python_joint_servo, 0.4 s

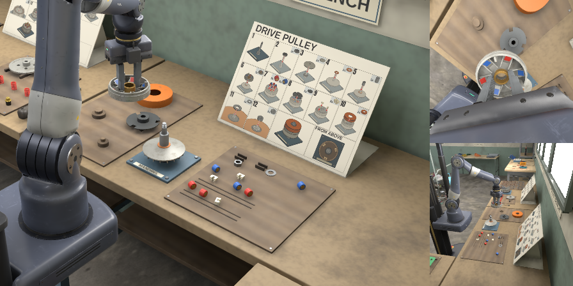R joints -20 21 92 0 68 -46, 436 130 167, -1 0 -100, 91 -42 -1, 32. Torso joints 447. Base. Camera -681 -969 1000, 68 49 -54, 61 -79 5
arm.servo_j([-0.341, 0.363, 1.605, 0.000, 1.179, -0.796])
arm.gripper.move(0.032)
torso.move(0.447)
base.move(0.000, 0.000, 0.000)

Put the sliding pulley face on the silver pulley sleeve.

arm.servo_j([-0.068, 0.264, 1.718, -0.009, 1.169, -1.065])
arm.gripper.move(0.023)
